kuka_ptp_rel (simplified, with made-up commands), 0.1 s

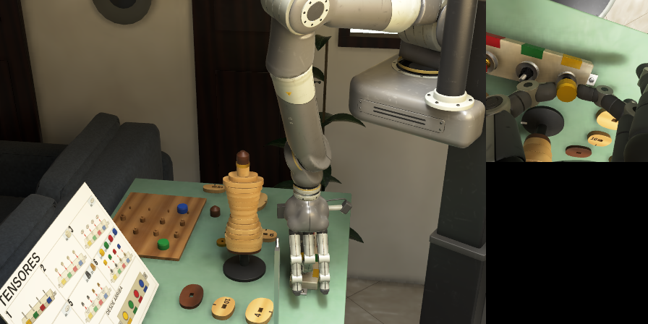R joints -78 69 -16 134 137 31 145, 205 229 55, 0 0 -100, -67 74 0, 24, tips 0 -25 158, 30 104 172, 0 22 160, -30 103 172. Torso joints 971. Base. Camera -519 1336 981, 56 -69 -45, -78 -63 -1

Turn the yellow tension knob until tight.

PTP_REL {A1 -0.03, A2 -0.02, A3 0.02, A4 0.00, A5 0.04, A6 -0.05, A7 0.03}
GRIP(9.7)
SET_thumb({thumb_x 0.0, thumb_y -1.0, thumb_z 0.1})
SET_middle({middle_x 0.0, middle_y 2.2, middle_z 1.1})
